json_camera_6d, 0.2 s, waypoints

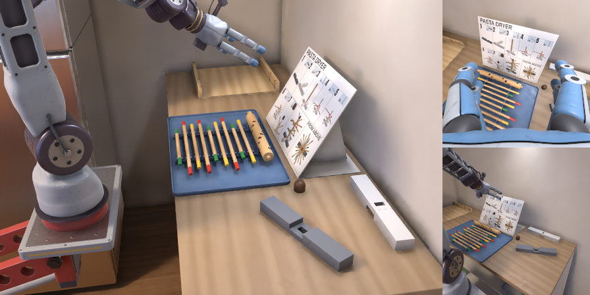R 54 -260 1202, 73 31 61, 49 39 -78, 126, tips 18 -74 147, 18 74 147, -18 74 147, -18 -74 147. Camera 722, -4 -88 -48
{"arm": {"position": [0.054, -0.260, 1.202], "rotation": [0.478, -0.868, -0.133, 0.491, 0.389, -0.780], "gripper": 0.126, "thumb": [0.018, -0.074, 0.147], "index": [0.018, 0.074, 0.147], "middle": [-0.018, 0.074, 0.147], "ring": [-0.018, -0.074, 0.147]}}

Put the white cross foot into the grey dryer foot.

{"arm": {"position": [0.054, -0.260, 1.202], "rotation": [0.478, -0.868, -0.133, 0.491, 0.389, -0.780], "gripper": 0.126, "thumb": [0.018, -0.074, 0.147], "index": [0.018, 0.074, 0.147], "middle": [-0.018, 0.074, 0.147], "ring": [-0.018, -0.074, 0.147]}}
